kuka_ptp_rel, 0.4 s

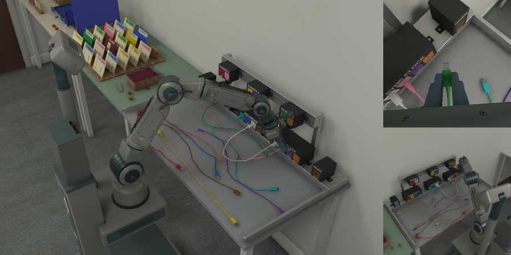R joints 3 29 -32 83 9 43 10, 636 -299 150, 35 -35 -87, -67 -74 2, 13. Torso joints 330. Base. Camera -366 -1210 1279, 41 67 -62, 84 -54 -2

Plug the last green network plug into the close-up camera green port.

PTP_REL {A1 4.71, A2 -6.30, A3 7.08, A4 0.77, A5 2.93, A6 3.26, A7 -16.88}
GRIP(0.2)
